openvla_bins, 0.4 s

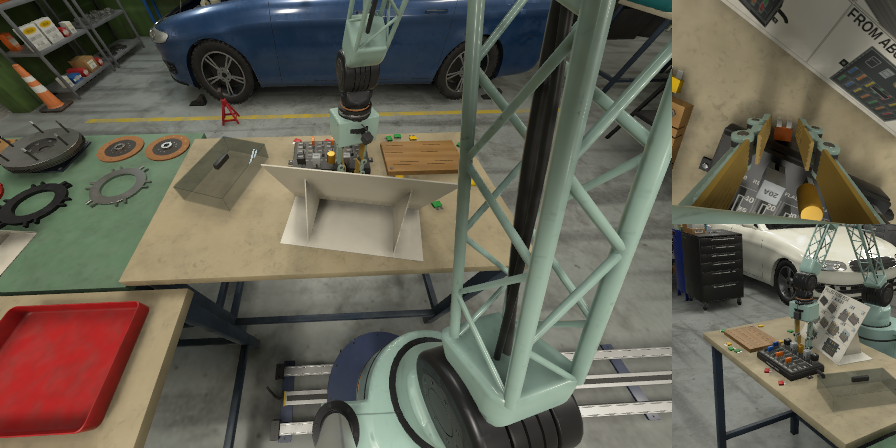R 50 -166 802, 0 58 82, -94 28 -20, 42. Camera 583, 0 -58 -82

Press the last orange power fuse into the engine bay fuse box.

128 128 128 128 129 129 35
